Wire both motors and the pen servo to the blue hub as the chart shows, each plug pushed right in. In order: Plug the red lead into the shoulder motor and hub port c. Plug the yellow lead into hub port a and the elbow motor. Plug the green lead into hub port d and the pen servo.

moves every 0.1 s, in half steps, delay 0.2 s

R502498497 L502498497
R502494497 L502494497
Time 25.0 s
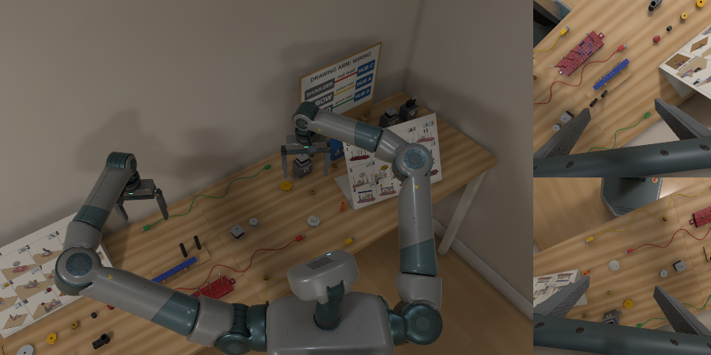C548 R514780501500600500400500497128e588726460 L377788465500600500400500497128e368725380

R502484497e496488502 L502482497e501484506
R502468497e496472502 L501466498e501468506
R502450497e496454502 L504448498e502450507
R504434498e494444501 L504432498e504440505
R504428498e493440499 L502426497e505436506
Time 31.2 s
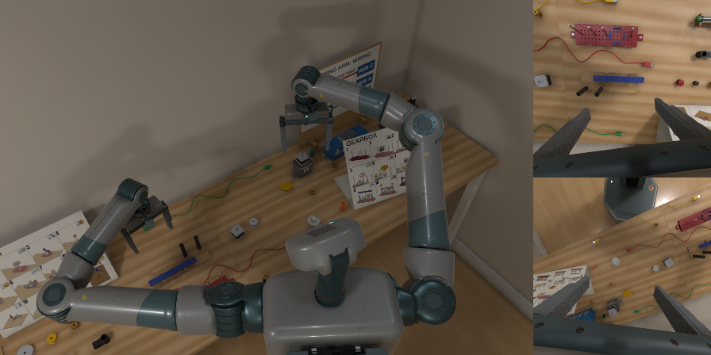C548 R514748501500600500400500497128e588694460 L384801455494600507427501431128e354746373

Re493500502 L545486537511498511500e508494555
Re493502499 L541482535511498511500e510490553
L538478532511496511500e510490549
Re493502499 L535476530511498511500e510484549
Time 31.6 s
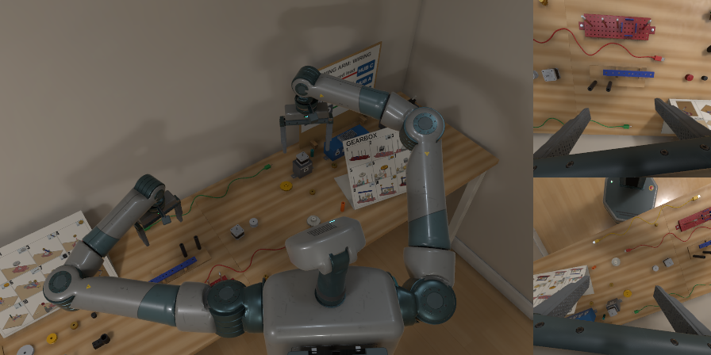C548 R515748501500600500400500497128e588694460 L391800461487598513428500431128e355746382

L534476529511498511500e511480544
L530476526511498511500e511478541
L527474524511498511500e512476540
L524474521511498511500e512478537
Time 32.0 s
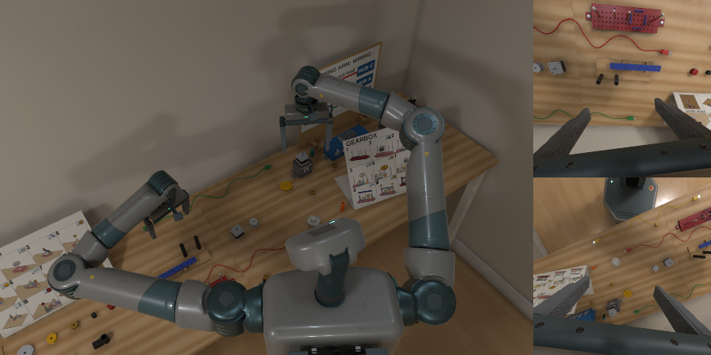C548 R515748501500600500400500497128e588694460 L397796467480596519429500429128e356743388

L521474519510498510500e508476529
L518476516510498510500e508480526
L515476514508498509500e509476525
L514478511508498509500e507478521
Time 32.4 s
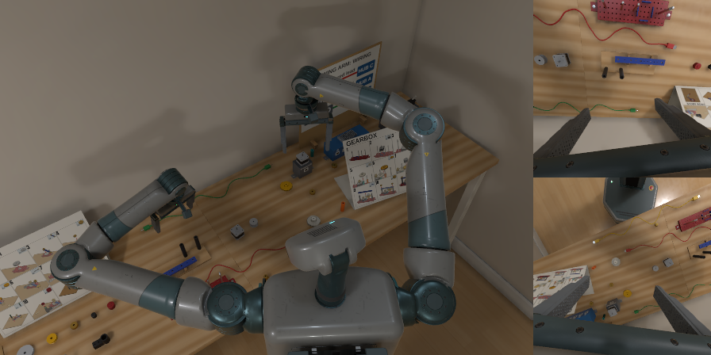C548 R514748501500600500400500497128e588694459 L399793470475594524430500429128e358739393

L513480510508498506500e508480519
L511482509506498505500e505484514
L508484506506498505500e506490515
L508486503e504490511
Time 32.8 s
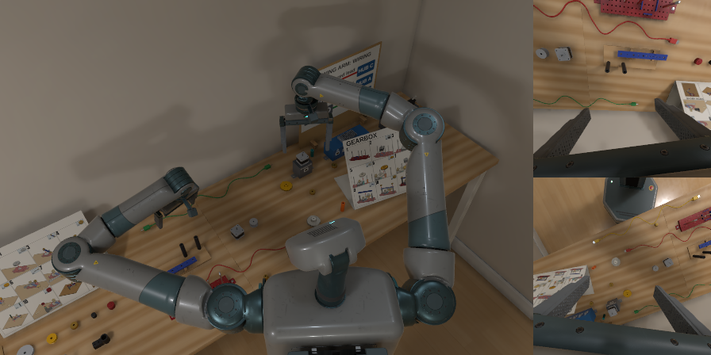C548 R514748501500600500400500497128e588694459 L401790472471592527431500428128e359736396

L506490502e506494512
L506492502503500502500e504494508
hold
hold
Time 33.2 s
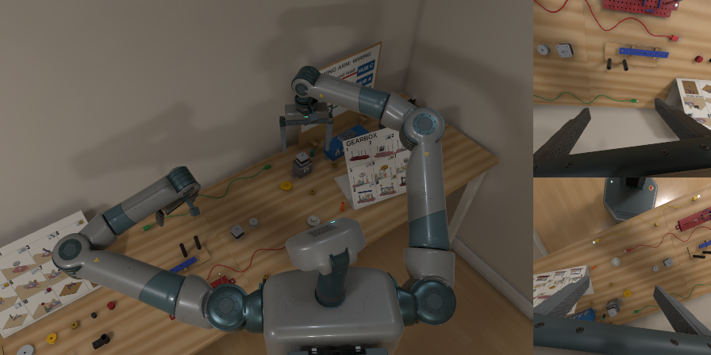C548 R514748501500600500400500497128e588694459 L402789473470591529431500427128e359735397

hold
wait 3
L504496495
L504494495
hold
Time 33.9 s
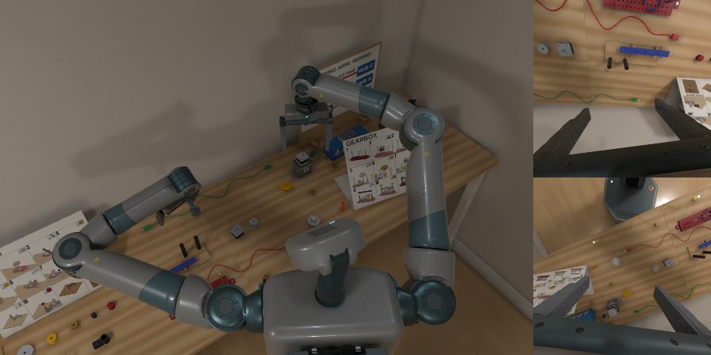C548 R514748501500600500400500497128e588694459 L402789473469591529431500427128e359735397

hold
hold
hold
B502497507
B506493519
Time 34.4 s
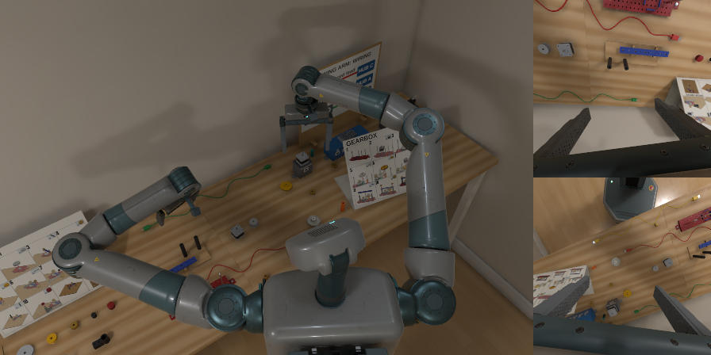C548 R514748501500600500400500497128e588694459 L402789473469591529431500427128e359735397

B511487534
B515482547
B519477559
B522474568
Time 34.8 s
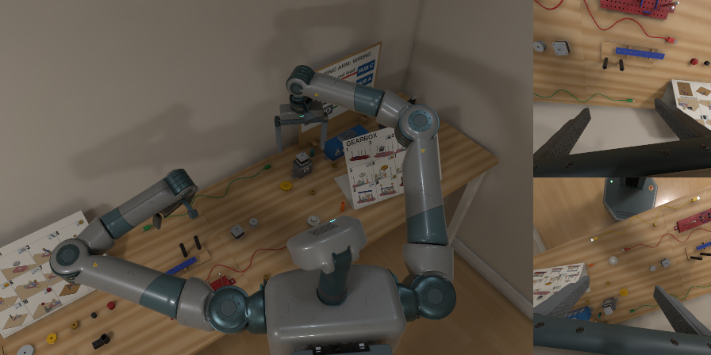C548 R507748503500600500400500491128e583694469 L397788467467591527436500423128e360735387

B524472574
B525472577
B524472576
B523474572
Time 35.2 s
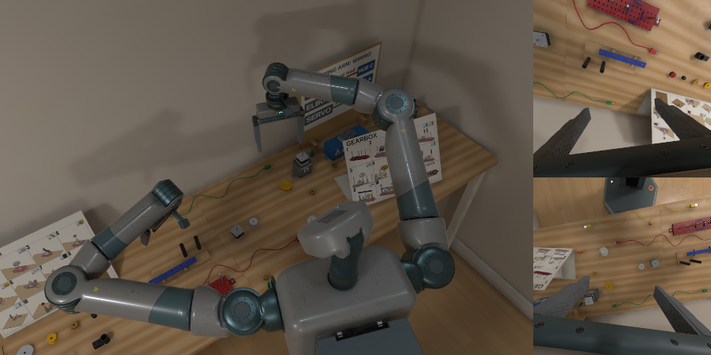C548 R484748508500600500405500468128e566694489 L385788448462591519455500411128e366735363

B521476565
B517480555
B513484542
B508489528
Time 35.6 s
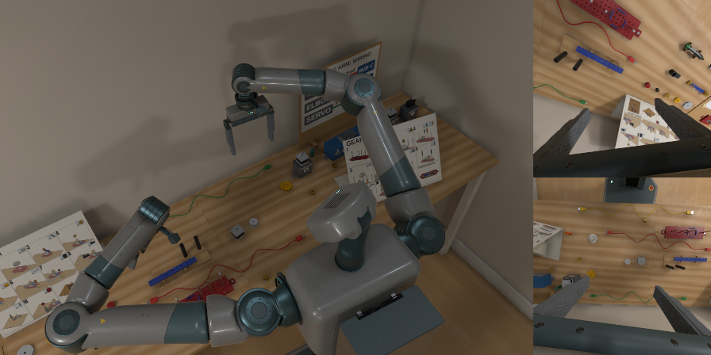C548 R466748508500600500412500453128e548694505 L378789431460591512471500404128e375735342

B504495513
hold
hold
hold
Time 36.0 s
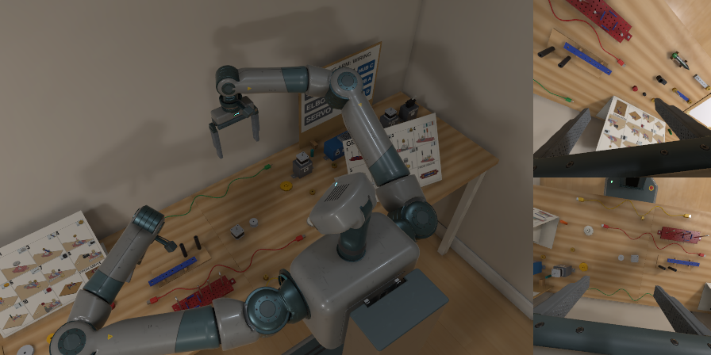C548 R458748507500600500415500447128e543694508 L376788424459591510478500402128e378735337

hold
L504498501
hold
hold
